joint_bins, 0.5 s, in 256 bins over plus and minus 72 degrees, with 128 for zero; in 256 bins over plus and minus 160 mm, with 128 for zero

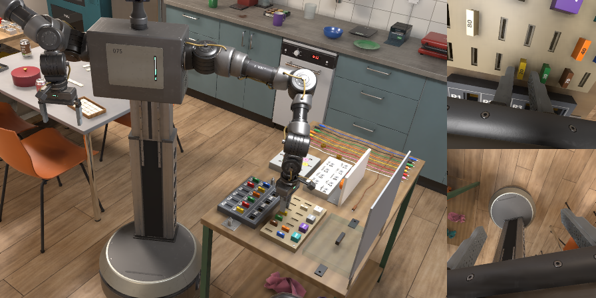R joints 138 26 -125 137 -52 22 -166, 378 -200 356, 0 0 -100, 0 -100 0, 110. L joints 68 80 -105 90 -53 -4 -21, 342 614 37, 0 0 -100, 86 -51 0, 22. Torso joints 896. Base. Camera 1693 430 1169, -83 -4 -55, -9 99 6

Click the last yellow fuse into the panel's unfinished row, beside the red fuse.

128 128 128 128 128 128 128 255 123 125 127 124 135 129 127 50 128 128 128 128
